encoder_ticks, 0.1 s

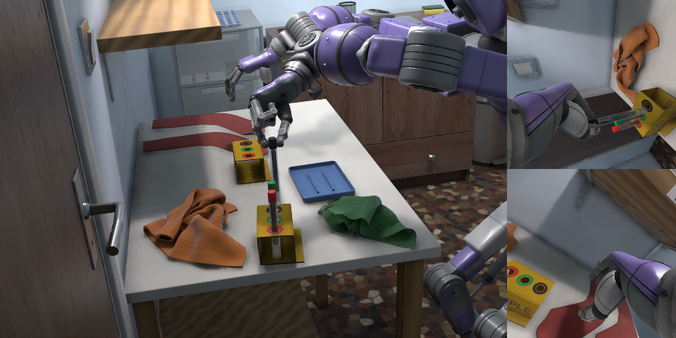R joints 123 92 -75 119 57 -63 51, 530 -430 930, 26 -8 -96, 92 -28 28, 57, tips 15 11 124, 21 83 125, 4 83 125, -12 83 122. L joints 148 -2 -103 80 53 -102 37, 619 -7 987, 27 80 -54, -95 32 1, 2, tips 16 -35 125, 16 -59 126, 6 -45 63, -10 -43 56. Torso joints 261. Base. Camera 972 993 1432, -27 -86 -43, -94 33 -8
3447,3092,1195,3401,2692,1331,2628,57,15,11,124,21,83,125,4,83,125,-12,83,122,3733,2026,881,2963,2646,888,2464,2,16,-35,125,16,-59,126,6,-45,63,-10,-43,56,261,0,0,2048

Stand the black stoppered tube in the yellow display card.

3448,3093,1196,3402,2694,1331,2627,58,15,10,124,21,83,125,4,84,125,-12,84,122,3716,2025,891,2951,2616,889,2449,0,17,-47,121,18,-47,122,6,-45,63,-10,-43,56,261,0,0,2048
